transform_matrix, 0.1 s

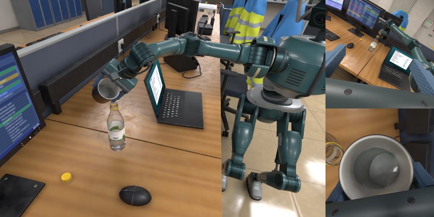R 423 -776 231, 5 -66 -75, 7 -75 66, 77. L 321 97 457, 26 -96 -7, -93 -27 24, 110. Camera 970 -454 608, -80 -15 -58, -23 97 7
right matrix: 0.996 0.073 0.055 0.423 0.091 -0.749 -0.657 -0.776 -0.007 0.659 -0.752 0.231; gripper: 0.077
left matrix: 0.246 -0.935 0.257 0.321 -0.005 -0.266 -0.964 0.097 0.969 0.235 -0.070 0.457; gripper: 0.110

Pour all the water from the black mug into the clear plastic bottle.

right matrix: 0.995 0.099 0.027 0.423 0.090 -0.714 -0.694 -0.776 -0.050 0.693 -0.720 0.232; gripper: 0.067
left matrix: 0.245 -0.935 0.257 0.321 -0.004 -0.266 -0.964 0.097 0.969 0.235 -0.069 0.457
